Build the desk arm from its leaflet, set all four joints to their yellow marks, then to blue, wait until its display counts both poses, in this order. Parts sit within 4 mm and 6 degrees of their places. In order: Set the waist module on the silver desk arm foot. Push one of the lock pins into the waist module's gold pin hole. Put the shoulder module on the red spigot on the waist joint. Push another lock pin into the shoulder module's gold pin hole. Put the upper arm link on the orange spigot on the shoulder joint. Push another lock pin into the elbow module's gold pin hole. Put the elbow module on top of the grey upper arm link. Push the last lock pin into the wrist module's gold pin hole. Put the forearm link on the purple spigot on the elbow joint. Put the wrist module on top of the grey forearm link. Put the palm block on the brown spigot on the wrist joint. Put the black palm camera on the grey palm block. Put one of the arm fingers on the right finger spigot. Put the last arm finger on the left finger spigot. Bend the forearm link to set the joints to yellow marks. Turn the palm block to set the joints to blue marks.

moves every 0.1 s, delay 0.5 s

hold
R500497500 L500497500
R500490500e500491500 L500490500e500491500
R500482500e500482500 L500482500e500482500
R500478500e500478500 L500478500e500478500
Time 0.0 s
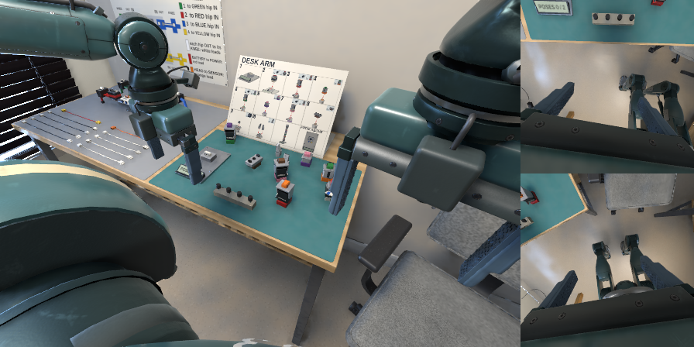C540 R534550283499600500578500437110e598507247 L461573339500600500578500437110e399503298 E539540

R500478500e500479500 L500478500e500479500
R500481500e500480500 L500481500e500480500
R500488500e501485500 L500488500e500485501
hold
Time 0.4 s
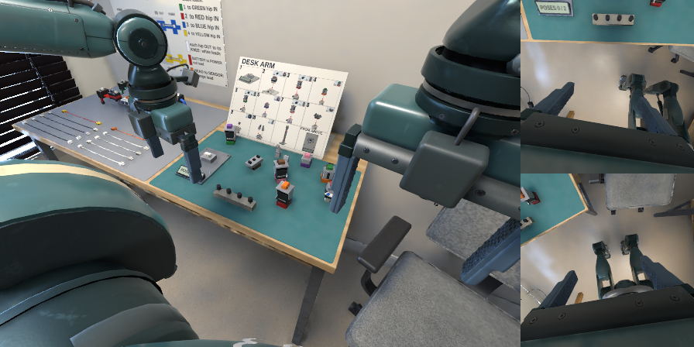C540 R534550283499600500578500437110e598508247 L461572339500600500578500437110e399504298 E539540

hold
hold
hold
hold
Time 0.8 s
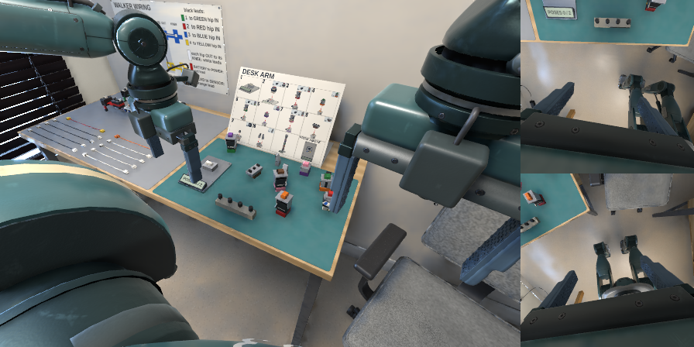C540 R534550283499600500578500437110e598508247 L461572339500600500578500437110e399504298 E539540

hold
B501503502
B503506505
B504509507
B505513510
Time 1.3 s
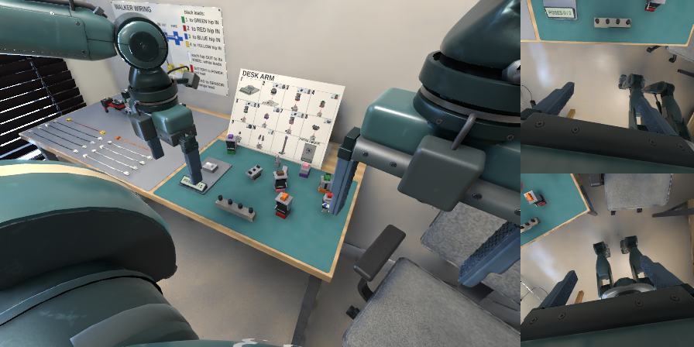C540 R534550283499600500578500437110e598507247 L461573339500600500578500437110e399503298 E539540

B506516512
B507519514
B508521516
B510524519
B511527521
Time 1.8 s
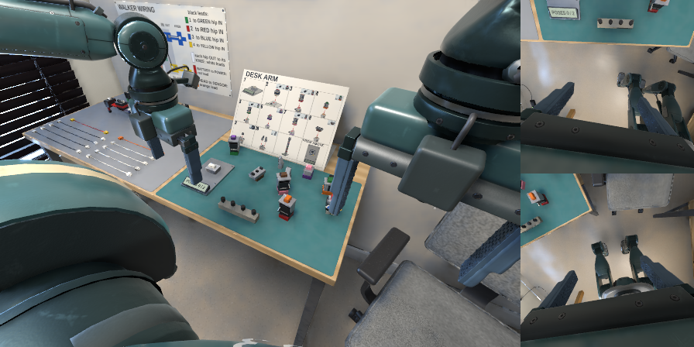C540 R534550283499600500578500437110e598507247 L461573339500600500578500437110e399503298 E539540

B511529522
B512531523
B513533525
B513535527
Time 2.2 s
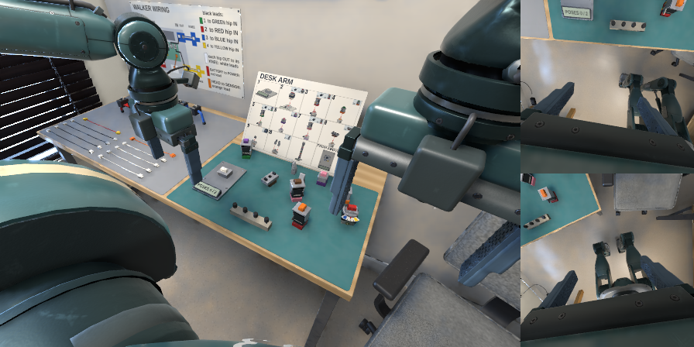C540 R534550283499600500578500437110e598507247 L461573339500600500578500437110e399503298 E539540

B514536528
B514537528
B515538529
B515539530
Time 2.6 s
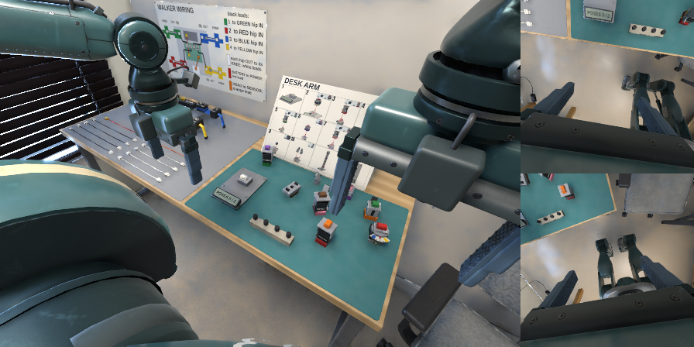C540 R534550283499600500578500437110e598507247 L461573339500600500578500437110e399503298 E539540

B515539530
B515539530
B515539530
B514538529
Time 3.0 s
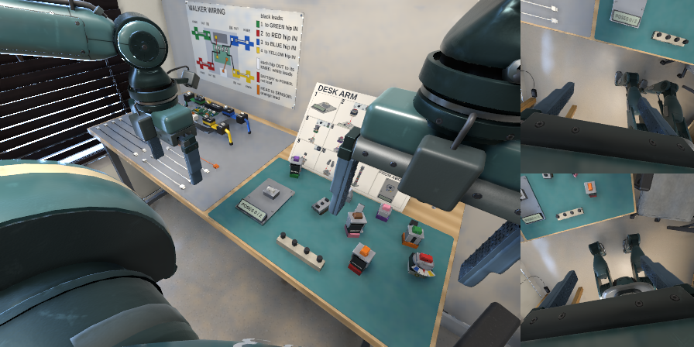C540 R534550283499600500578500437110e598507247 L461573339500600500578500437110e399503298 E539540

B514538529
B514537528
B514535527
B513533525
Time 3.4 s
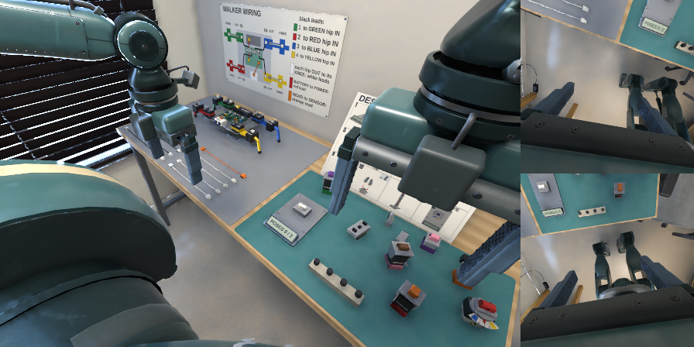C540 R534550283499600500578500437110e598507247 L461573339500600500578500437110e399503298 E539540

B512532524
B511530523
B511528522
B510525519
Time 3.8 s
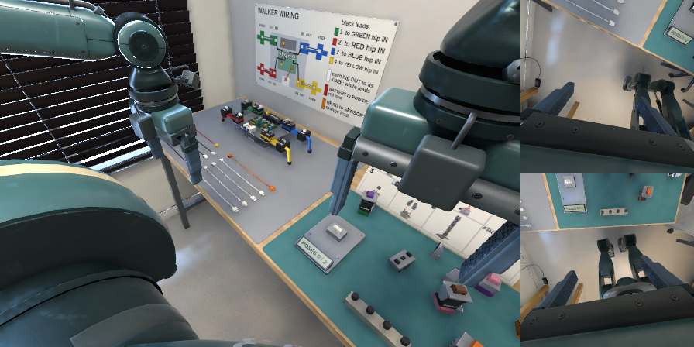C540 R534550283499600500578500437110e598507247 L461573339500600500578500437110e399503298 E539540

B509522517
B508519515
B507517513
B505514510
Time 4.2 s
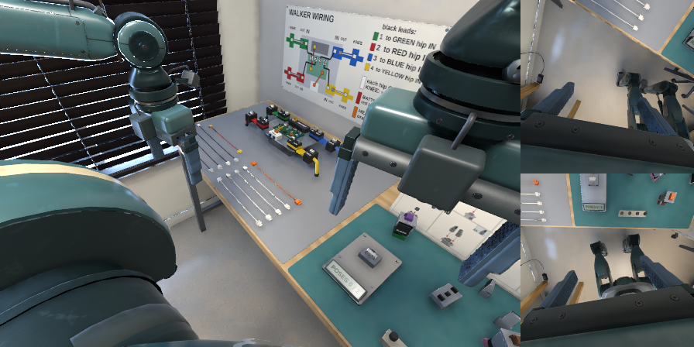C540 R534550283499600500578500437110e598507247 L461573339500600500578500437110e399503298 E539540

B504510508
B503507506
B502504503
hold
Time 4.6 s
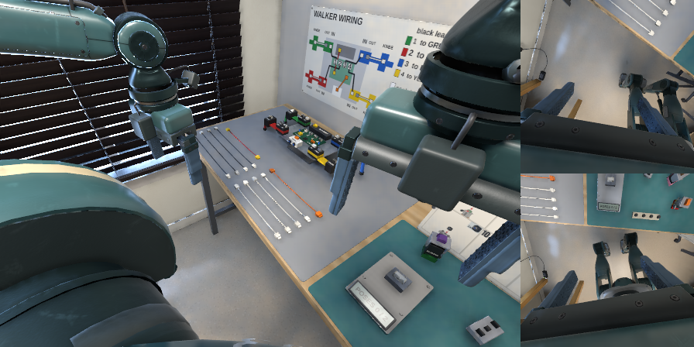C540 R534550283499600500578500437110e598507247 L461573339500600500578500437110e399503298 E539540

hold
hold
hold
hold
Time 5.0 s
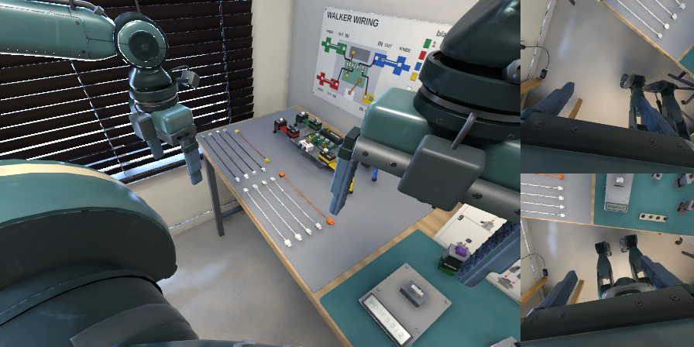C540 R534550283499600500578500437110e598507247 L461573339500600500578500437110e399503298 E539540

E494500
E476502
E446504
E413506
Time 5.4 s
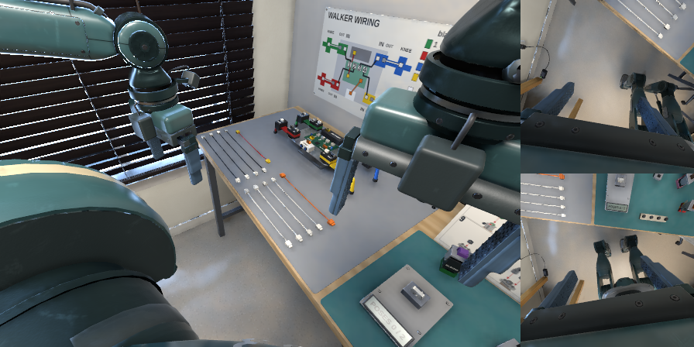C540 R534550283499600500578500437110e598507247 L461573339500600500578500437110e399503298 E539540

E384508
E363509
E354510
E355510
E368509
